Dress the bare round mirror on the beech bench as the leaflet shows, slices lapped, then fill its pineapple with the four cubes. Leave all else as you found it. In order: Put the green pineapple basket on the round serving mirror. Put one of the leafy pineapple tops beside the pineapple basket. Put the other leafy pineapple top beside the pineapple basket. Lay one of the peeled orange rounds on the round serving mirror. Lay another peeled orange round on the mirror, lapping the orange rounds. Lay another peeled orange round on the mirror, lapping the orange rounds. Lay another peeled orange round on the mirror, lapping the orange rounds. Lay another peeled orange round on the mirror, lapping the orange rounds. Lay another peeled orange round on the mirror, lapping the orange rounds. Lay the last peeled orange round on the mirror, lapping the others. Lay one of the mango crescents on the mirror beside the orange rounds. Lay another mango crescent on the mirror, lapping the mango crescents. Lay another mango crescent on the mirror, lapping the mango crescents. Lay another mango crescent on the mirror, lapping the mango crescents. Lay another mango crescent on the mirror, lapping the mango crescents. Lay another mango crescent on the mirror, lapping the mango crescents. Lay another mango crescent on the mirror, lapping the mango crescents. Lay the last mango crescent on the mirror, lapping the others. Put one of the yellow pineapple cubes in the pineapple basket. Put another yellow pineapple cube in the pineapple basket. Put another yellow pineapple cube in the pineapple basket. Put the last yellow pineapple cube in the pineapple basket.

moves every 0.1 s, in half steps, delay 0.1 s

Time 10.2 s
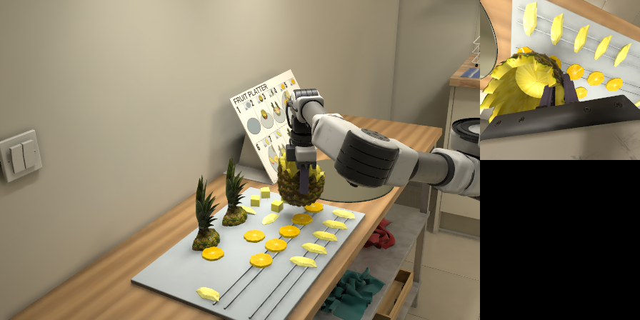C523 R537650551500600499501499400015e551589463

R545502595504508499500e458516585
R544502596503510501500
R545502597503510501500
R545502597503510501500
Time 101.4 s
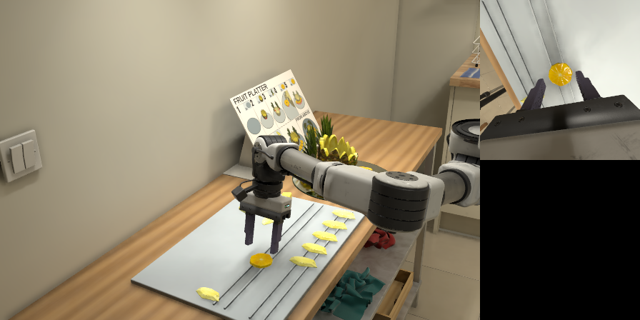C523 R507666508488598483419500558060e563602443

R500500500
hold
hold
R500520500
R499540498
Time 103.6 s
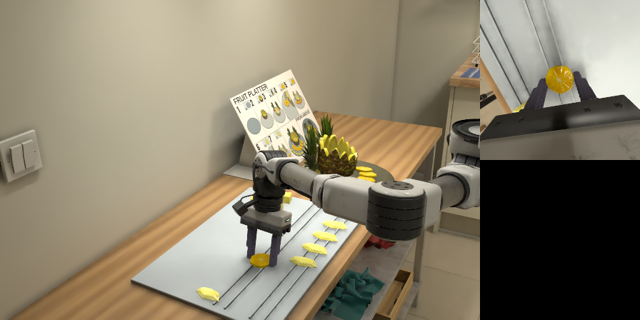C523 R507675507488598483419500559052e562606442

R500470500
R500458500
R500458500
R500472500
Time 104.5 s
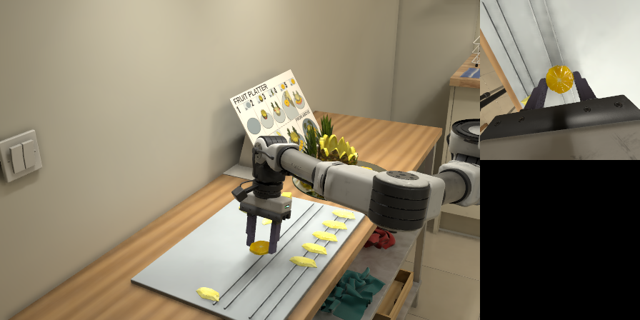C523 R507666507488598483419500559051e563602443

R548500555
R556500564497500499500
R566500574
R571500583498500497500
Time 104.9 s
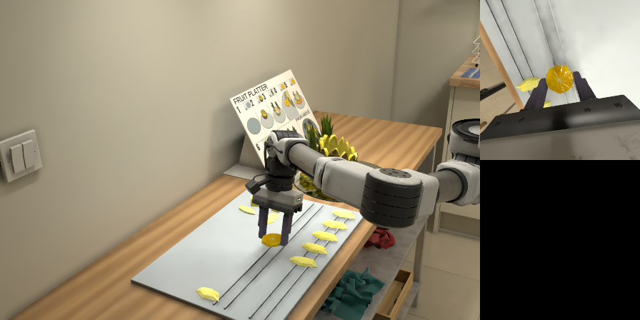C523 R515666517488598482419501558051e560601446

R572500584
R575498585498500497500
R575498585
R573500586499500498500e456496579
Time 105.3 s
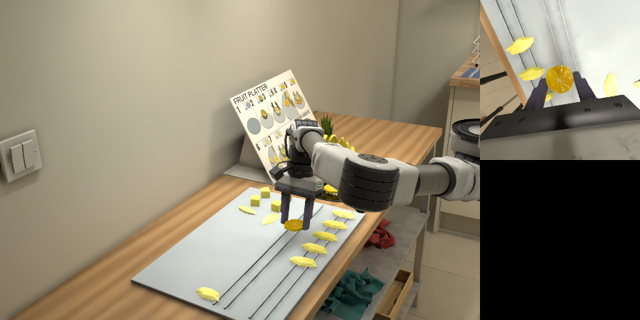C523 R530666534489597480419503558051e552599457

R573502586498500497500e456498586
R575500585498502497500e459498594
R575498585496512498500e464494598
R573500586497524499500e469498602
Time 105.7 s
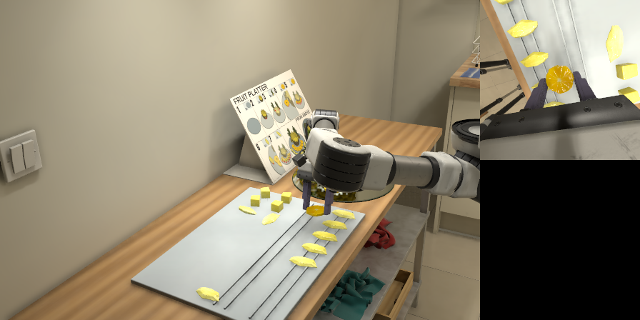C523 R546666551491597478419505558051e543598475

R573500586499530498500
R573500586499530498500
R573500586499528498500
R573500586496526498500
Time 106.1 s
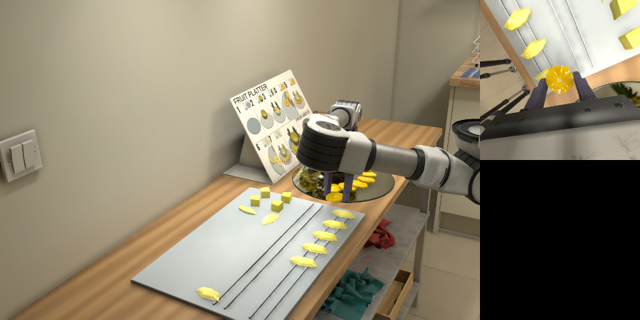C523 R561665569487597479431507572051e538597498

R572500587496522498500
R572500587499520498500e513508618
R572500587499518498500e520510614
R570500585497514499500e529508613
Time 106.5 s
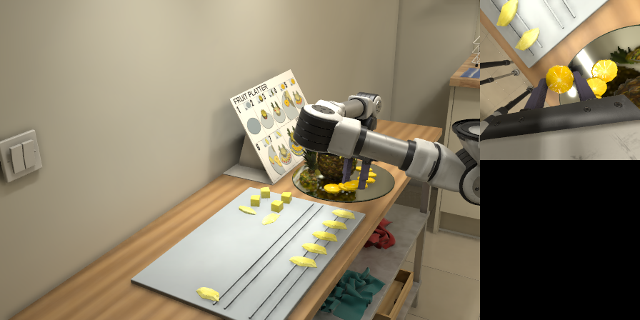C523 R576665586485596478444510583051e539597523

R567500588497510499500e538508612
R567500590499508498500e544510607
R563500592499504498500e550506601
R557502594497500499500e564484597
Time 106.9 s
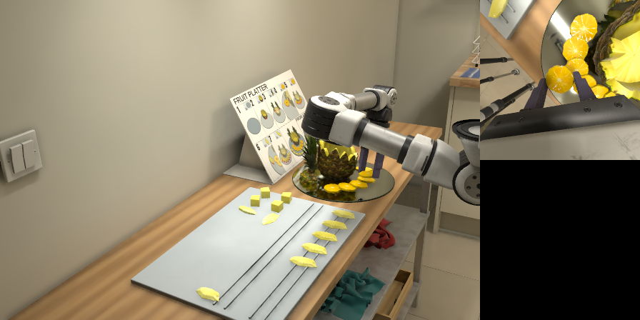C523 R590666604484596478452512587051e547599546

R542502600498492501500e569484591
R522502603500482500500
R491504599500470500500
R461506590499462498500
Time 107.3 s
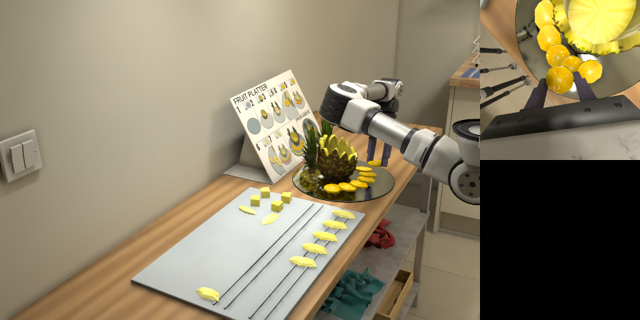C523 R599666625485596475447514584051e560598565

R446510574500460500500
R444518556500464500500
R455530537501472502500
R469538523503478501500
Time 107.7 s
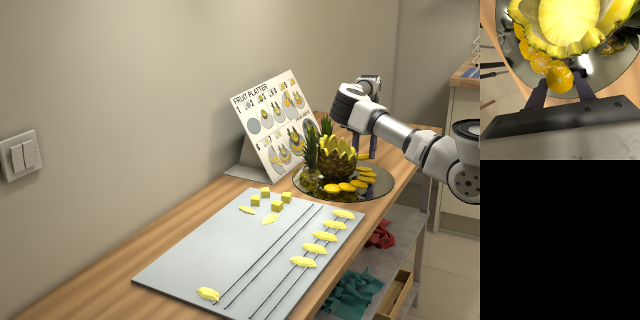C523 R591668641492595470427515567051e567603573

R486536512503486501500
R493528504500492500500
R498516501500496500500
R497506499500498500507
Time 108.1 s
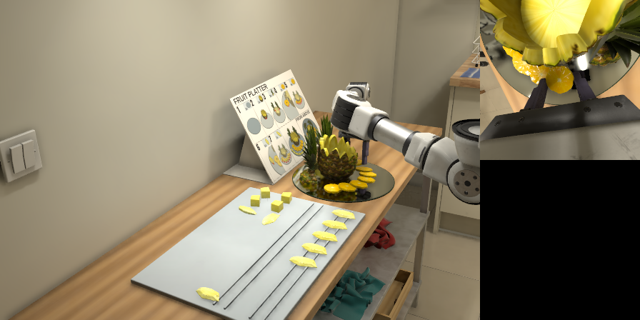C523 R587675644496595470420515558051e568608575

hold
hold
hold
hold
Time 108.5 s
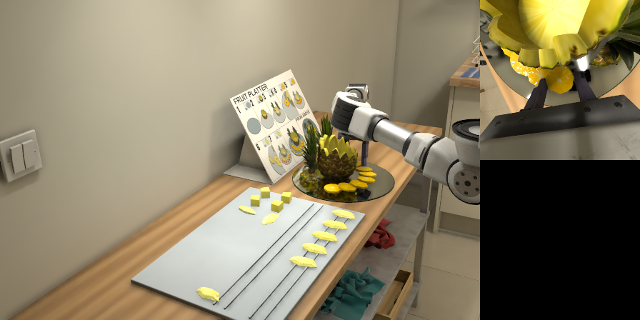C523 R587676644496595470420515558055e568608575

hold
hold
hold
R500484500
R500464500e505470497
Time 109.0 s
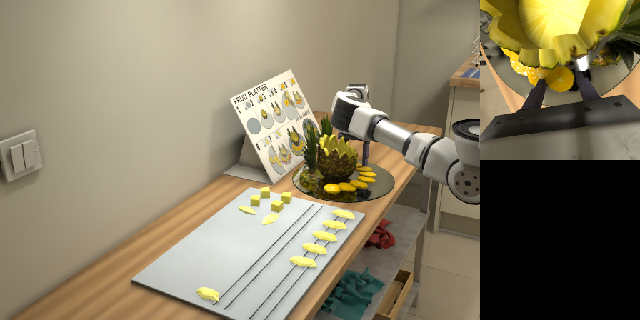C523 R587675644496595470420515558058e568608575

R500438500501502502500e508450495
R501422497500506500478e509446492
R500406493500508500500e507448488
R496396491500510500500
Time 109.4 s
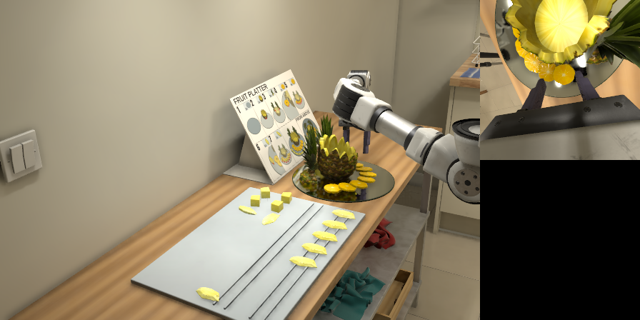C523 R587662644495595471421514560058e569600574

R492392481502512499500
R488398467502514499500
R479424442502518499500
R467454421502522499500
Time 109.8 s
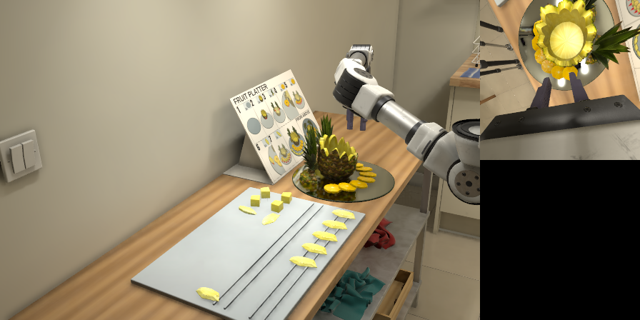C523 R585641638492596473427513567036e568589569

R451482410503526498500
R439496411505530497500
R431502414507540496500
R426504417507550496500
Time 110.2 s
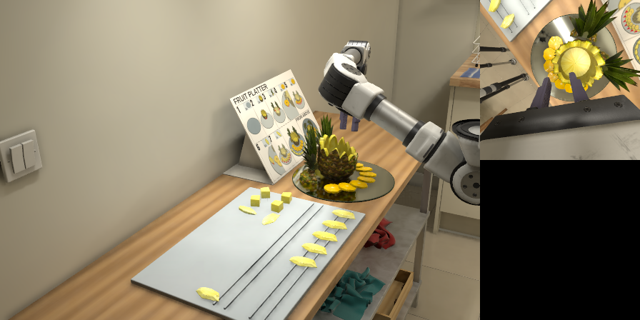C523 R574637621489597478442512581036e557581550

R421508423506556494500e447514391
R418512427504558492500e451526393
R416518431504558492500e458532396
R414522435504556492500e465536399
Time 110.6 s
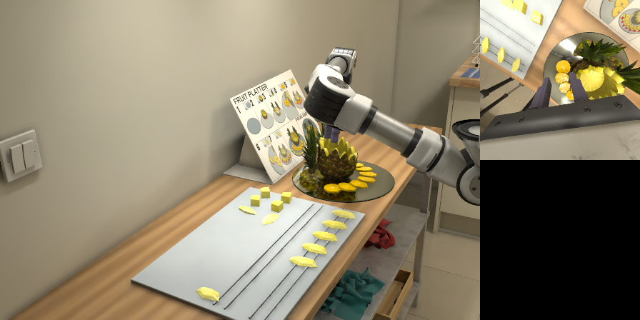C523 R558639605486598488479509597036e546583528

R412528438503552493500e472542406
R412532443503552493500
R412536446502550492500
R411538448502550492500
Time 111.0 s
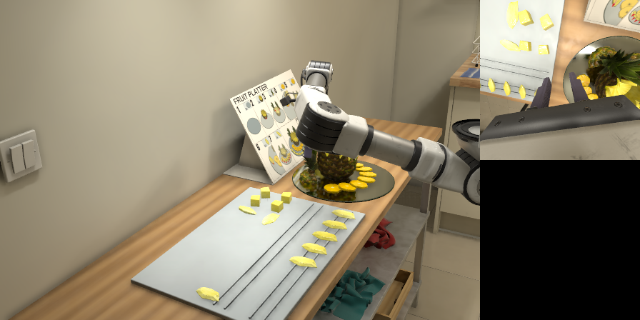C523 R540645593488599496517506598036e539591508

R409540449500548493500
R409542449498546494500
R410544451498546494500
R412546453500546493500
